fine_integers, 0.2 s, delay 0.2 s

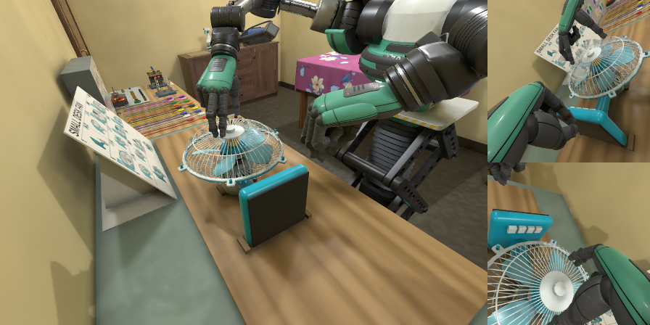R 585 -78 1033, 1 0 -100, 73 69 1, 96, tips 16 -11 123, 23 106 124, 6 104 125, -10 40 66, -22 39 59. L 526 148 1036, 15 -19 -97, -63 74 -24, 0, tips 15 -40 124, 17 -52 125, 6 -44 68, -10 -41 60, -21 -40 55. Base. Camera 773 372 1246, -36 -74 -57, -87 48 -9
58457,-7840,103349,12436,28767,96,9600,1552,-1139,12325,2335,10639,12397,609,10427,12536,-983,4006,6598,-2161,3918,5949,52621,14781,103607,-10557,28568,-3603,0,1462,-4020,12357,1734,-5172,12526,630,-4399,6797,-951,-4084,6023,-2103,-3990,5460,0,0,0

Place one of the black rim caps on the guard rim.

58144,-8413,104707,12687,28658,92,7977,1541,340,12415,2385,9425,12512,627,9451,12495,-986,3996,6596,-2149,3878,5901,52624,14786,103605,-10558,28568,-3603,0,1523,-4281,12280,1765,-4811,12405,631,-4405,6799,-962,-4109,6021,-1992,-3924,5507,3,2,0
